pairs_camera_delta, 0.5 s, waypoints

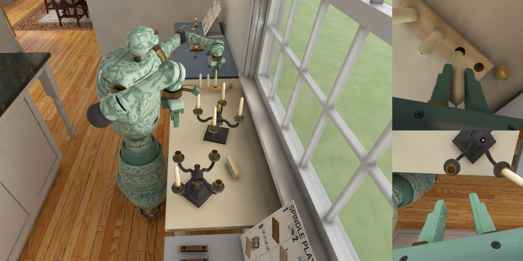R -83 -38 978, 0 74 68, 31 64 -70, 34. L 137 -383 1748, 0 74 67, 88 -32 35, 18. Base. Camera 1023, 0 -74 -68

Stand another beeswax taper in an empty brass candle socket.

R: position x=+1 y=-1 z=-3 rotation rx=-0.2 ry=+0.0 rz=+0.0 | L: position x=-27 y=-62 z=-181 rotation rx=+0.1 ry=-0.1 rz=+0.1 grip=-4 | base forward=+0 left=+0 turn_left=+0.0
